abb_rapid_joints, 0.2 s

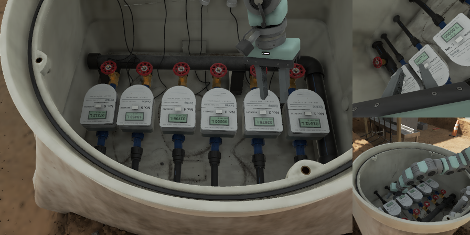R joints 32 -2 14 24 11 -23 98, 388 -377 367, 20 -41 -89, -78 48 -40, 39. Torso joints 33. Base. Camera 185 -719 964, -6 44 -90, 100 -2 -8
MoveAbsJ [32.3,-1.7,13.8,24.3,11.0,-23.0,98.2], vmax, fine, tool0;
g_MoveTo 39.1;
Set_torso [32.7];
Set_base [0.0,0.0,0.0];

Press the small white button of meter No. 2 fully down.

MoveAbsJ [28.4,-1.6,12.6,22.2,4.9,-20.7,99.9], vmax, fine, tool0;
g_MoveTo 0.2;
Set_base [-0.1,0.0,0.0];
